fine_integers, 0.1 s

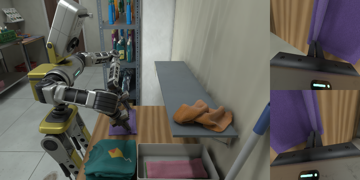R 392 -63 865, 50 12 -85, 86 4 51, 5. L 384 162 865, 51 -5 -86, -86 -3 -51, 5. Base. Camera 462 -931 1559, -3 89 -45, 100 3 -1
39228,-6350,86469,18901,20266,6499,475,38375,16223,86501,-19608,19257,-5925,454,0,0,0

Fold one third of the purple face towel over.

39068,-6376,85792,18707,20116,6621,678,38200,16187,85831,-19471,19107,-6064,669,0,-2,2
